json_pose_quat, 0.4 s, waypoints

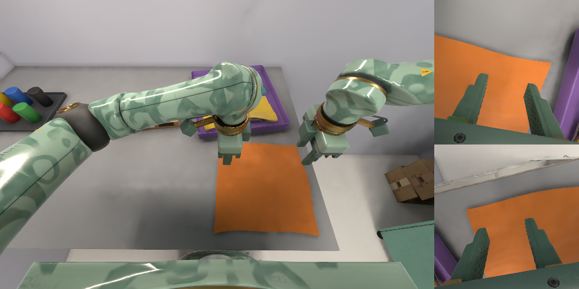R 406 -230 870, 2 0 -100, -100 1 -2, 44. L 407 -26 869, 3 0 -100, 100 -1 3, 44. Base. Head 0 57. Camera 176 -1 1266, 54 0 -84, 0 -100 0
{"right": {"position": [0.406, -0.230, 0.870], "rotation": [0.006, -0.704, 0.710, -0.008], "gripper": 0.044}, "left": {"position": [0.407, -0.026, 0.869], "rotation": [0.009, 0.710, 0.704, 0.012], "gripper": 0.044}, "base": [0.000, 0.000, 0.000], "head": [0.000, 1.001]}

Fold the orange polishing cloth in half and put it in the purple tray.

{"right": {"position": [0.342, -0.225, 0.852], "rotation": [-0.002, -0.692, 0.722, 0.000]}, "left": {"position": [0.349, -0.021, 0.850], "rotation": [-0.002, 0.721, 0.693, 0.000]}}
